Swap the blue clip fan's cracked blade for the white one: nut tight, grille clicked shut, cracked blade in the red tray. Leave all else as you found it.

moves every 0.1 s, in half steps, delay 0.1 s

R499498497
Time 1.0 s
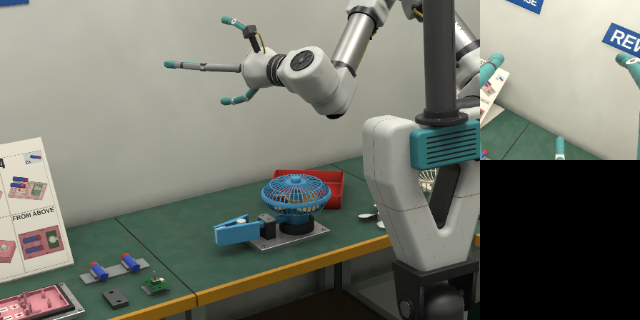C520 R481592651433507574574514566175t500404700i583548700m417548700e582550663

R490506509503492503500
R479516526506480507500
R474528546507468509500
R475536557509462510500
R483540558510458508500
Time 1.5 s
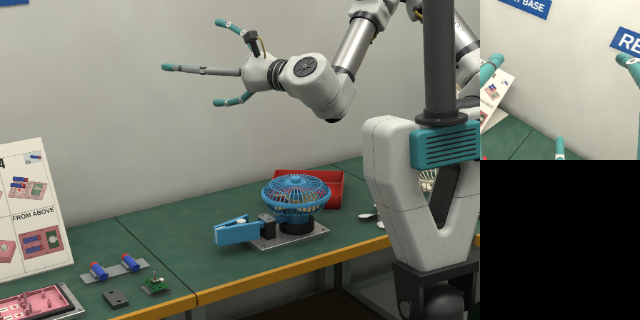C520 R477595657423501564563514576175t500404700i583548700m417548700e588554671

R490542556511456504500
R500544551510456502500
R512546549509458499500
R522546544510458497500
R531548542509458493500
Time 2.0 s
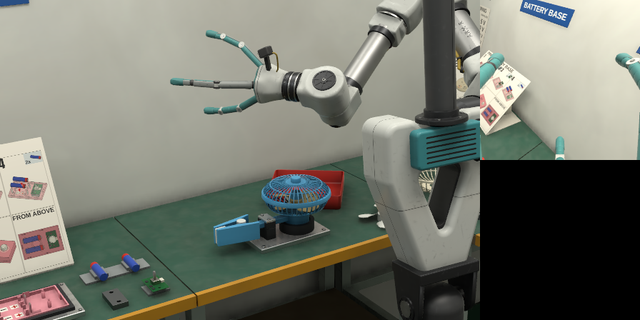C520 R477605667407496536535509593175t500404700i583548700m417548700e606566689

R543550539510458491500
R552550537511460487500
R562552534514460484500
R570552530517460478500
R579554527521462474500
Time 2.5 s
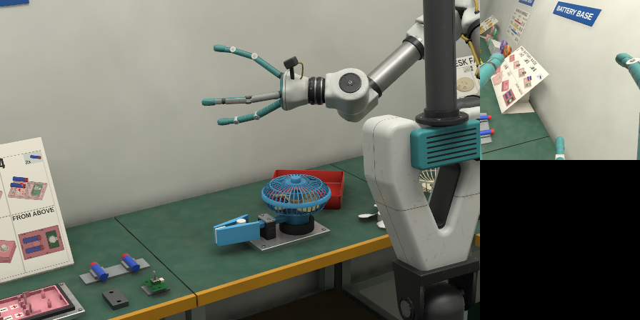C520 R489616673400504508508498600175t500404700i583548700m417548700e635579698

R587554524525462469500
R592554522529464464500
R597556521533466457500
R597554521541470453500
R594550516547470449500
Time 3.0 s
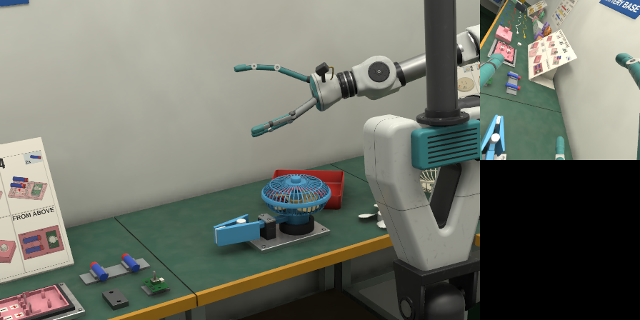C520 R507628677405528490484480597175t500404700i583548700m417548700e663594696

R587546507551472444500e548466469
R580542504554474441500
R570538501557478438500
R564536500560482437500
R555534501562484438500e453378461
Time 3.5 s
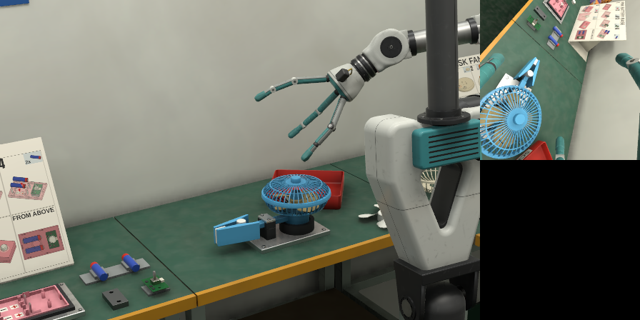C520 R525640679425566493455458579175t500404700i583548700m417548700e666581690

R549530501564486438500
R541530498564488436500
R537528497566490437500e392382453
R526522499553494449500e404416466
Re441458482
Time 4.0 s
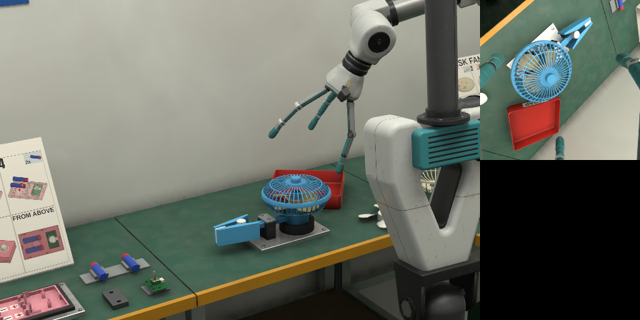C520 R536648681459588524429453553175t500404700i583548700m417548700e648556681

R506502500513500488500
hold
hold
hold
hold
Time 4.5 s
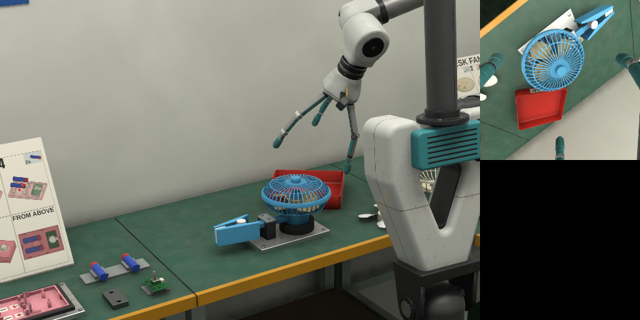C520 R537649682464589529427454550175t500404700i583548700m417548700e645554680

hold
R496498494
hold
R496498494
hold
hold
